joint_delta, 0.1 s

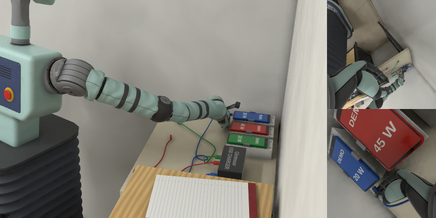R joints 50 49 -33 40 -95 38 -56, 710 -446 48, 95 30 -4, -2 -7 -100, 1, tips 12 34 104, 15 48 105, 4 47 105. L joints 8 17 -4 135 -136 88 -45, 389 73 195, 48 -82 31, 9 39 92, 22, tips 13 -22 104, 17 -56 106, 4 -57 105. Torso joints 238. Base. Camera -952 -1347 955, 72 54 -43, 61 -80 2

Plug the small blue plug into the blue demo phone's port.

R511492507469511506470499t504523489i501482492m500493496 L501499498499498500501500t500500500i500500500m500501500 B500500500
